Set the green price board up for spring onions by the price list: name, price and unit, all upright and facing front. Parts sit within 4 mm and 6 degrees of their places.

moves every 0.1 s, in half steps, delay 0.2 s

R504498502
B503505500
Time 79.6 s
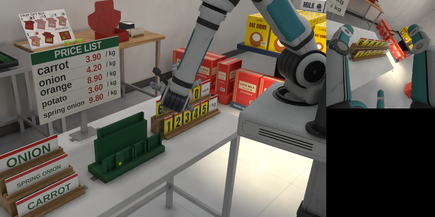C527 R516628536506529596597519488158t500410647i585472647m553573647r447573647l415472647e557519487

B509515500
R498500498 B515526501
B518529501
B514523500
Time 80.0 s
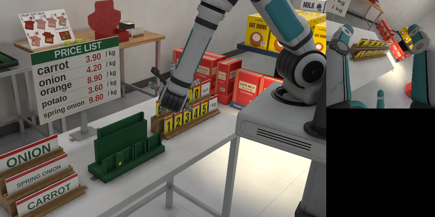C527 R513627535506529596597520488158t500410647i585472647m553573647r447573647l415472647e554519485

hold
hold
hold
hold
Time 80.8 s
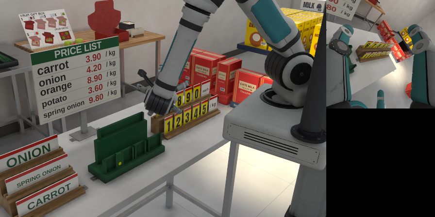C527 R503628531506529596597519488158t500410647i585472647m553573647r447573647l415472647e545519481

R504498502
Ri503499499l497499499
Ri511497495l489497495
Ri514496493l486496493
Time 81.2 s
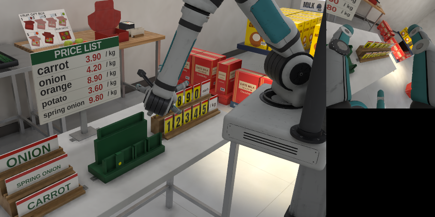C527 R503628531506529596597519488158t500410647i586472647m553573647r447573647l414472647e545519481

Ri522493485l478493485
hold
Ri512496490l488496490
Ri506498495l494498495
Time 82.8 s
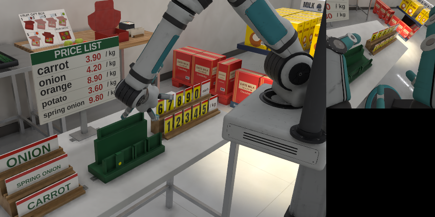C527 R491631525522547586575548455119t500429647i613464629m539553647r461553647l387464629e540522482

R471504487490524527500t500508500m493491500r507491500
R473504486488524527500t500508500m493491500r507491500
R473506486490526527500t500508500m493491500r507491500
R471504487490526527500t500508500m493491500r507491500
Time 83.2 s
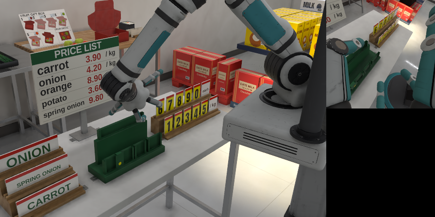C527 R485633522526556578558556441098t500438647i613464629m532544647r468544647l387464629e539523483

R471506487492528525500t500509500m493490500r507490500
R473504486492528523500t500510500m493490500r507490500
R473506486492530523500t500511500m493490500r507490500
R473504486492530523500t500511499m493490499r507490499
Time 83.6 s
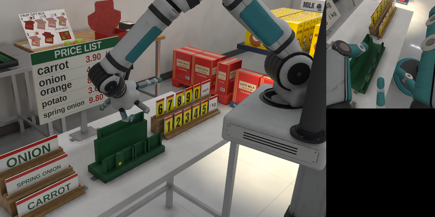C527 R479635518530566569533560428072t500448647i613464629m524533647r476533647l387464629e537525485

R473506488494530523500t500511499m493490499r507490499
R473504488494530523500t500511500m493490500r507490500
R475504488492530523500t500511500m494491500r506491500
R475504486492530523500t500511500m497496500r503496500
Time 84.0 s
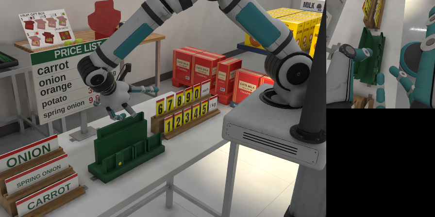C527 R471637514532576557503559420041t500464646i613464629m514520647r486520647l387464629e533528487

R473506486494528523500t500511500m497497499r503497499
R473506486494528523500t500511500
R473504486492530523500t500503498m497495498r503495498
R473504488492530525500t500499500m500499500r500499500
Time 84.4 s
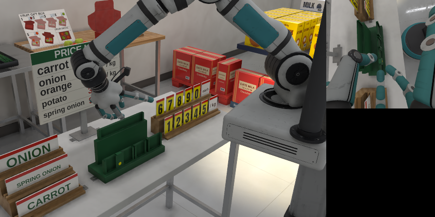C527 R465638511530583546476554419023t500478647i613464629m510515647r490515647l387464629e531530488

R475506488492530523500t500502500
R475506486492532521500t500506498i499500501m498497498r502497498l501500501
R473506486492532519500t500517491i495501504m491488492r509488492l504501504
R473504488491532517500t500500501i500500499m500501501r500501501l500500499
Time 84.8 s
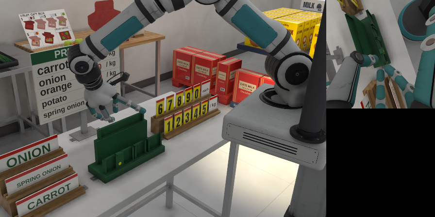C527 R459640508526590535450543425018t500481646i613464629m510513646r490513646l387464629e530531490

R475504488491534517500t500496503i501500499m501502502r499502502l499500499
R475504488491534517500t500502499i499500501m497498498r503498498l501500501
R475506486491534517500t500499502i502499499m502504502r498504502l498499499
R475506486491532515500
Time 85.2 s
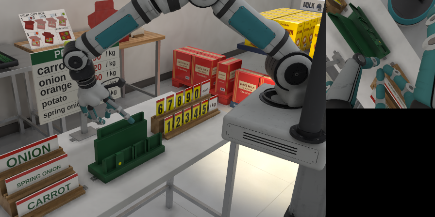C527 R452642504522595523428532438011t500485645i612464630m507510645r493510645l388464630e529533492

R475504488491532517500
R475504488491534517500
R475504488491534517500
R475506486491532517500
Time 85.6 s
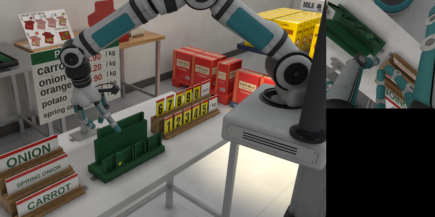C527 R446643501515598513412519457018t500483647i613463629m510514647r490514647l388464630e527535493

R475506486491532517500
R475506486489534517500
R475504488489534515500
R477504488489534513500
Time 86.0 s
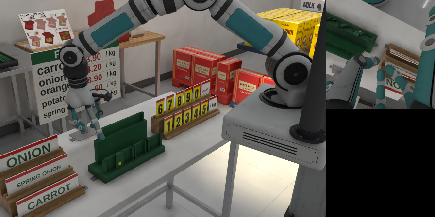C527 R439645498506600504402506479018t500483647i613463629m510514647r490514647l389464630e527535494

R475506488489534513500
R475506488487534513500
R475506488485534511500
R477504486485534511500
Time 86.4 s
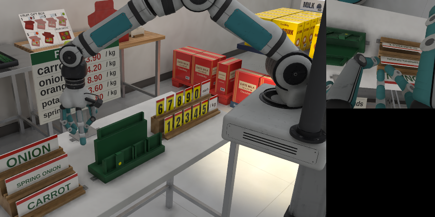C527 R433647495496600495400497505018t500483647i613463629m510514647r490514647l389464630e526536495

R477506486487534511500
R477504486487532511500
R477506488487532511500
R475506488485534511500
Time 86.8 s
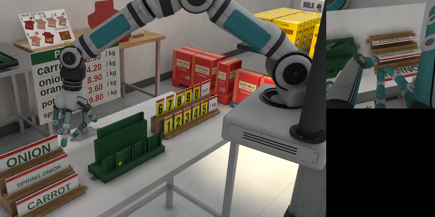C527 R428649492488599488404492527018t500483647i613463629m510514647r490514647l389464630e525537496

R475506486485534511500
R475506486487534511500
R477508488487534511500
R477510488485534511500
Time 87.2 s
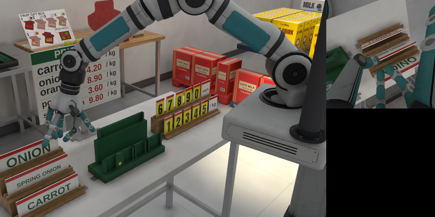C527 R421650488476595482416489554018t500483647i613463629m510514647r490514647l389464630e524539496

R475514490487528509500
R473518490491520507500
R463528489496512504500
R453540488
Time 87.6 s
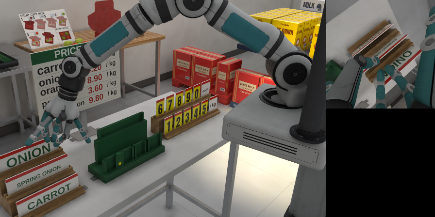C527 R415653486467592480429490570018t500483647i613463629m510514647r490514647l389464630e523540496

R453544490
R461540495
R478524498
R494508499
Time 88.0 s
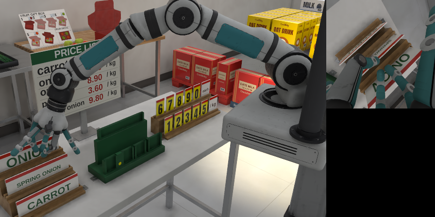C527 R405662484466592480432490572018t500483647i613463629m510514647r490514647l389464630e517552495

R502498500
hold
hold
hold
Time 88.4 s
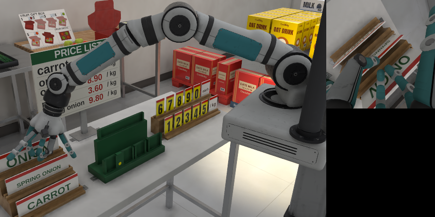C527 R403665483465592480432489572018t500483647i613463629m510514647r490514647l389464630e515557494

R504496502
R504494502
R504494502
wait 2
R498518504
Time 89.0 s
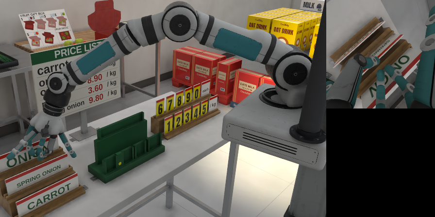C527 R403664484465592480432489572018t500483647i613463629m510514647r490514647l389464630e515557494

R495538508498500500500t500502500m499498500r501498500
R495554508t500504498i499501501m498497498r502497498l499500499
R496554504t500502500i500501500m499498500r501498500
R502540502t500504500m498496500r502496500
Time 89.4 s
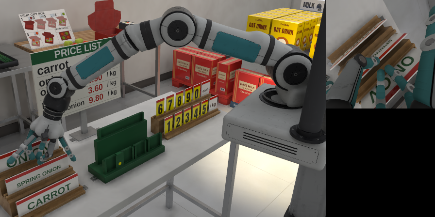C527 R402671485465592480432490572015t500485646i613463629m509513647r491513647l389464631e513563495

R504520500i501500499m498497501r502497501
R504506500t500505500m497496500r503496500
Rt500505500m496495499r504495499
Rt500505500m496494501r504494501
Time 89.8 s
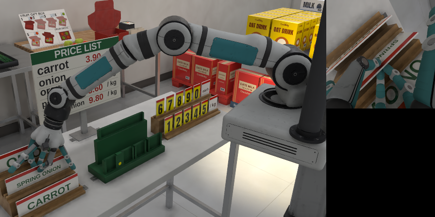C527 R401678485465592480432490572008t500489647i613464629m508510647r493510647l390464632e511567495

Rt500501499
Rt500504497i498500502m496496496r503496496l499500499
Rt500507495i494501505m495495493r505495493l502501502
Rt500507496l505501504
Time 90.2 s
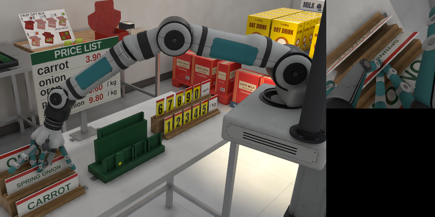C527 R401678485465591480432490572004t500490647i613464629m507507650r493507650l390464632e511568495

Rt500508496i494502505m495494495r506494495l506502505
Rt500507497i494502505l506502504
Ri494502505m495494497r505494497l505502504
Ri494502504l505501503
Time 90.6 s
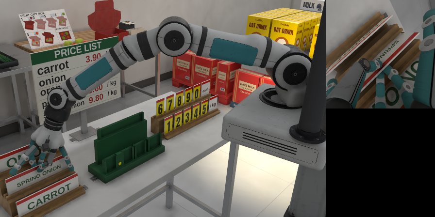C527 R401678485465592480432490572003t500492646i606466635m506508647r494508647l396466637e511568495

R504494502i494502504m495493496r505493496l505502503
Ri494502504l503501502
Ri494502504l504501502
Rl504501502
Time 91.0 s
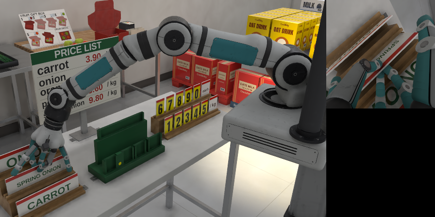C527 R401677485465592480432490572003t500492647i599468640m506508648r494508648l402468641e511568495

hold
R502488500r505494496l504501502
R504472500
R504450502
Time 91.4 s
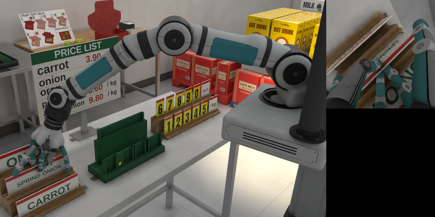C527 R401677485465592480432490572003t500492647i594469643m506508648r494508648l406469643e512567495

R506430501
R517416511
R534408523498500498500
R550408538498498496500
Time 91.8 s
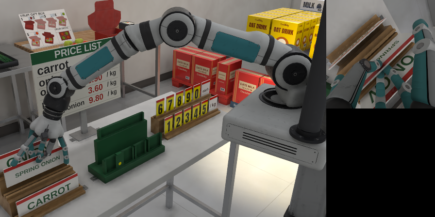C527 R402666485465591480432490572003t500492647i594469643m506508648r494508648l408470644e513561495

R560412545496498496500
R567424554496498496500
R574438564497498494500
R579458573
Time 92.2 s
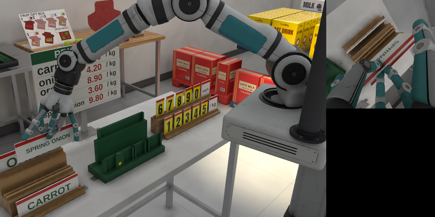C527 R414646495467591477431493572003t500492647i594469643m506508648r494508648l408470644e524539500

R581476581
R582488583502500498500
R580494585
R580498585502500496500
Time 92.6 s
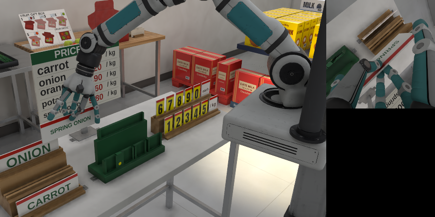C527 R428640509468592477431494572003t500492647i594469643m506508648r494508648l408470644e532530505

R582500585
R580498585502500498500t500507496m494494496
R580498585504500498500
R577502581
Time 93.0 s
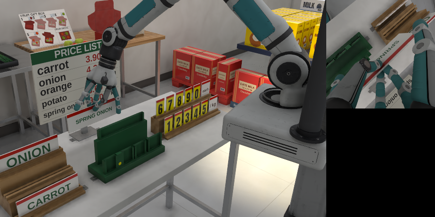C527 R446640530470593478430494572003t500492647i594469643m506508648r494508648l408470644e543522514

R575510574502500496500
R564520563
R548524548502500498500
R531520529
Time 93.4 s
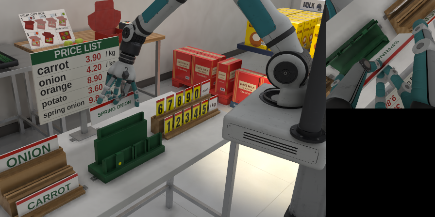C527 R461643545471593479430495571003t500492647i594469643m506508648r493508648l408470644e549520520

R515508513
hold
hold
hold
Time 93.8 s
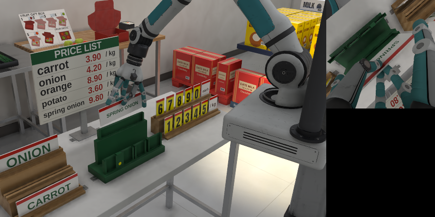C527 R465645549472594479430495571003t500492647i594469643m506508648r493508648l408470644e549520522

hold
hold
R502500502
Rt500508496r505495497
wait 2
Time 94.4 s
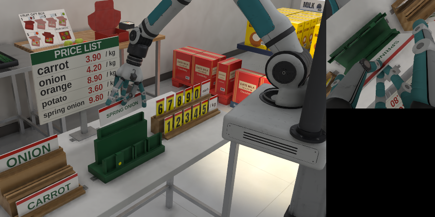C527 R465646549472594480430495571003t500492647i594469643m506508648r493508648l408470644e549521522

R502500498502500502500
R500504496504500504500
R500506496502500504500
R500506500
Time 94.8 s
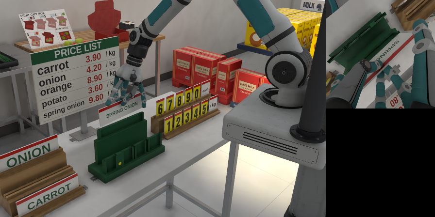C527 R464646549471594481430493571003t500493647i594469643m506508648r493508649l408470644e549520522

R502510502
R504514502
R504514500
R502512500
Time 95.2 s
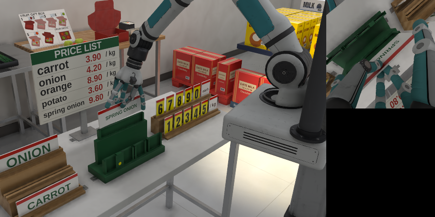C527 R464649549470594481430492571003t500493647i594469643m506508648r493508649l408470644e548522522

R500508498
R500504496
R500502498500500502500
R502502500
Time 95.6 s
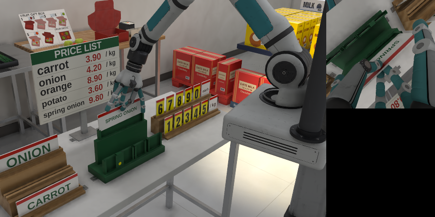C527 R464651549470594481430492571003t500493647i594469643m506508648r493508649l408470644e547523523

R504504502498500502500
R506508503496500504500
R506512503494500505500
R506514503494500505500
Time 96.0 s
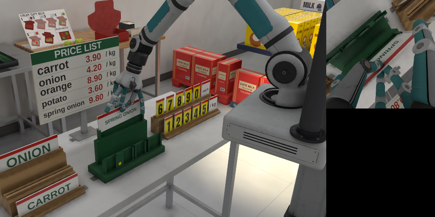C527 R464653549468593480431492572003t500493647i594469643m506508648r493508649l408470644e546523524

R506516501
R506520501
R504522502
R504520502
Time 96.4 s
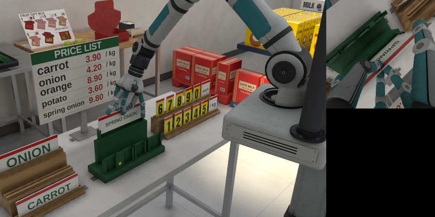C527 R464656549467592478431492572003t500493647i594469643m506508648r493508649l408470644e545525525

R504512500
hold
hold
hold
